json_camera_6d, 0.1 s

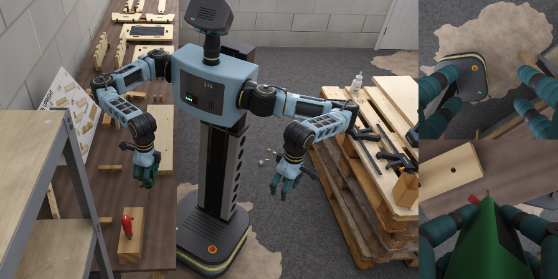R -211 125 1181, -4 76 65, 30 -62 73, 18, tips 20 -17 129, 19 17 130, -19 17 130, -19 -18 130. L 243 157 1110, -5 76 64, -64 47 -61, 54, tips 19 35 131, 19 -35 131, -19 -35 131, -19 35 131. Base. Camera 1105, 5 -76 -65
{"right": {"position": [-0.211, 0.125, 1.181], "rotation": [-0.954, -0.225, 0.197, 0.296, -0.616, 0.730], "gripper": 0.018, "thumb": [0.020, -0.017, 0.129], "index": [0.019, 0.017, 0.130], "middle": [-0.019, 0.017, 0.130], "ring": [-0.019, -0.018, 0.130]}, "left": {"position": [0.243, 0.157, 1.110], "rotation": [0.770, 0.440, -0.463, -0.637, 0.474, -0.608], "gripper": 0.054, "thumb": [0.019, 0.035, 0.131], "index": [0.019, -0.035, 0.131], "middle": [-0.019, -0.035, 0.131], "ring": [-0.019, 0.035, 0.131]}, "base": [0.000, 0.000, 0.000]}

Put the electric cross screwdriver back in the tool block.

{"right": {"position": [-0.229, 0.139, 1.158], "rotation": [-0.877, -0.340, 0.341, 0.479, -0.553, 0.681], "gripper": 0.003, "thumb": [0.018, 0.009, 0.116], "index": [0.019, -0.021, 0.105], "middle": [-0.018, -0.022, 0.105], "ring": [-0.018, 0.022, 0.105]}, "left": {"position": [0.243, 0.157, 1.110], "rotation": [0.770, 0.440, -0.463, -0.637, 0.473, -0.609], "gripper": 0.055, "thumb": [0.019, 0.035, 0.132], "index": [0.019, -0.035, 0.131], "middle": [-0.019, -0.036, 0.132], "ring": [-0.019, 0.036, 0.131]}, "base": [0.000, 0.000, 0.000]}
